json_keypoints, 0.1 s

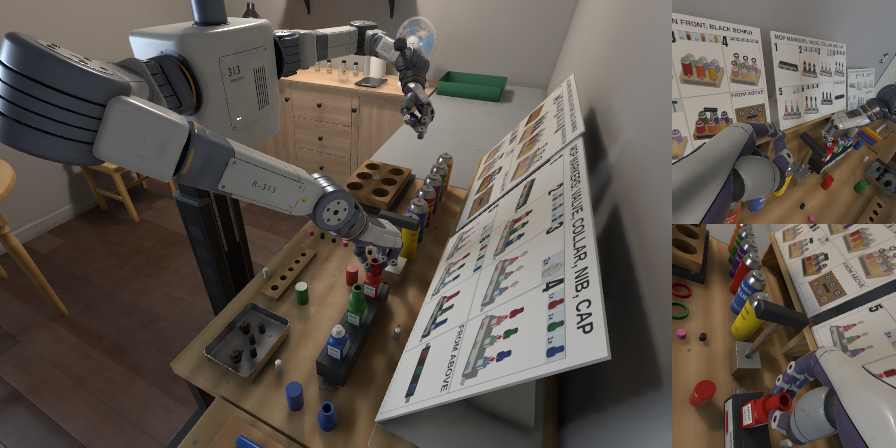R 522 -158 130, 3 3 -100, 58 82 4, 12, tips 15 33 124, 24 60 126, 6 60 125, -10 43 56, -22 42 51. L 455 153 284, -26 -72 -64, -94 34 0, 0, tips 33 -78 95, 28 -110 121, 5 -40 64, -9 -38 59, -22 -37 55. Base. Camera 684 -635 601, -37 71 -60, 89 46 -1
{"right": {"points": [518.0, -161.6, 250.2, 512.2, -171.1, 129.6, 530.8, -144.9, 131.0], "thumb": [14.9, 32.6, 124.4], "index": [24.3, 59.8, 125.6], "middle": [5.7, 59.7, 125.0], "ring": [-10.0, 43.2, 55.5], "little": [-21.7, 41.6, 50.8]}, "left": {"points": [486.3, 239.8, 361.4, 445.6, 156.8, 284.3, 464.4, 149.9, 284.3], "thumb": [33.0, -78.1, 94.6], "index": [28.4, -110.4, 121.4], "middle": [5.3, -40.5, 64.3], "ring": [-9.5, -37.8, 58.7], "little": [-21.8, -37.2, 54.7]}, "base": [0.0, 0.0, 0.000]}

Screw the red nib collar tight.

{"right": {"points": [517.7, -160.1, 249.1, 513.8, -164.0, 128.8, 527.6, -149.6, 129.5], "thumb": [17.1, 49.3, 119.1], "index": [22.4, 50.6, 122.5], "middle": [6.1, 51.6, 122.2], "ring": [-10.1, 43.5, 55.3], "little": [-21.2, 41.2, 51.6]}, "left": {"points": [486.9, 240.0, 361.1, 446.2, 156.9, 284.0, 465.0, 150.1, 284.1], "thumb": [33.1, -78.1, 94.6], "index": [28.4, -110.6, 121.2], "middle": [5.4, -40.5, 64.2], "ring": [-9.6, -37.5, 58.2], "little": [-21.9, -37.1, 54.5]}, "base": [0.0, 0.1, 0.000]}
